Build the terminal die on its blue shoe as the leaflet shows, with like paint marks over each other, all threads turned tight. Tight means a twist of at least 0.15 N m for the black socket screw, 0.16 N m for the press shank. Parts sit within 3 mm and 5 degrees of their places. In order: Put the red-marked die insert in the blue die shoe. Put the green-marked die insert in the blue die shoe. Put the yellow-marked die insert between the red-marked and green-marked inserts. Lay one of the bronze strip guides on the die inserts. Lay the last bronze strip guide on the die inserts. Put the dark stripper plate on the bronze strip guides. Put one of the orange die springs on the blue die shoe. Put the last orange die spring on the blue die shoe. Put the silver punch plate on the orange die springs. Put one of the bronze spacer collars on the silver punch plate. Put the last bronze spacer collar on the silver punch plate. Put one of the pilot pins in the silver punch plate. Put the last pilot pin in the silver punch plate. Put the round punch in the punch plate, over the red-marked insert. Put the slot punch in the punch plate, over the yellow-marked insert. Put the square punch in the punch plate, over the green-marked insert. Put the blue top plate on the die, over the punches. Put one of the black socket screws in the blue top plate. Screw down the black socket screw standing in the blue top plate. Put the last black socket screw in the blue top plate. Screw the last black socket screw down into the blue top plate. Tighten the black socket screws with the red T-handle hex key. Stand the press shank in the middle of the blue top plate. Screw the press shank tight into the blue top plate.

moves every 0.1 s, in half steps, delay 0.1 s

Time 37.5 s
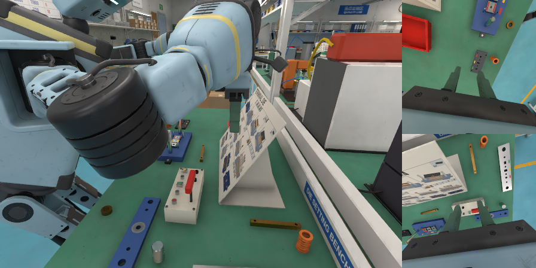C525 R517546362502600500489501401038e474518303 L485556511501600501401501512039e416512545

R500460500e495462503 L498462500e491462491
R500458500e493462503 L500458500e492458487
R498458500e493462505 L500456500e493458483
R500458500e491462505 L500458500e491456480
R500464500e491464507 L498466500e489460478
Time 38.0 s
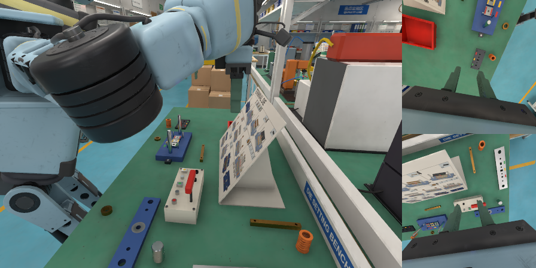C525 R517534362502600501489501401038e473508305 L485543511502600501401502512039e414501542

R502474500e491468509 L500478500500500502500e490466474
R502488500500500502500e491478509 L502490500499500504500e492476472
R502504500499500504500e498498510 L500510500e499496484
R502508502 L500512500500500502500
hold
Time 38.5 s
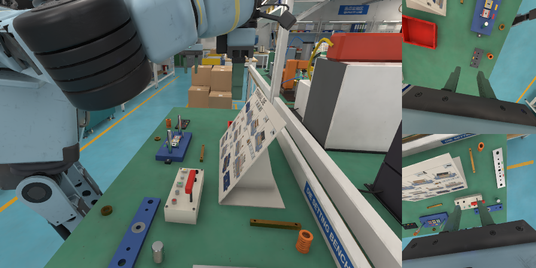C525 R517531362500600500489500401038e472504307 L484541511500600500401499512039e413497536

hold
hold
R505502493
R515510484e495494493
R527522472e492490489
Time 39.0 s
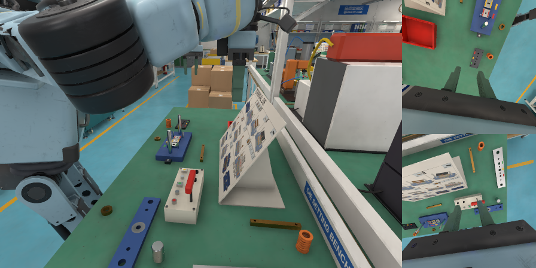C525 R518531361500600500489500401038e471504306 L484541511500600500401500512039e413497537

R539532462
R550546455
R556558454
R559566463
R561572473
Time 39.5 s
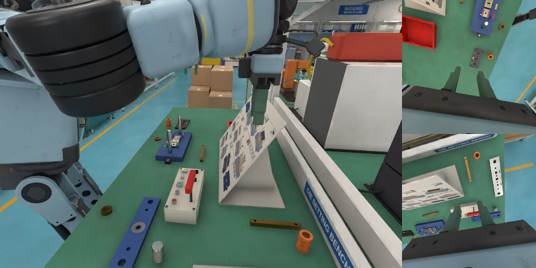C525 R529542351500600500489500401038e470505305 L485541511500600501401500512039e412497537

R555580487
R549586496
R540590500
R532590501
R522586502
